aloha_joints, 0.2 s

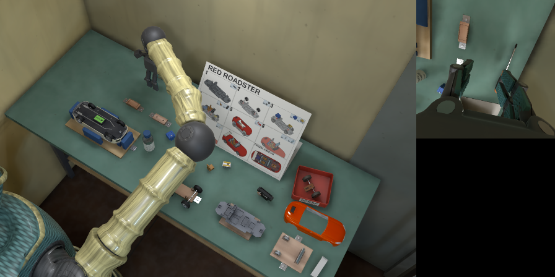R joints 114 19 65 77 117 80 -34, 865 -12 893, 0 1 -100, 99 -11 0, 60. Torso joints 458. Camera -39 -687 2355, 45 22 -87, 47 -88 1
[1.985, 0.328, 1.129, 1.335, 2.036, 1.389, -0.585, 0.54, 0.458]

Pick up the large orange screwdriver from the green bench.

[1.945, 0.333, 1.118, 1.231, 2.020, 1.394, -0.675, 0.54, 0.458]
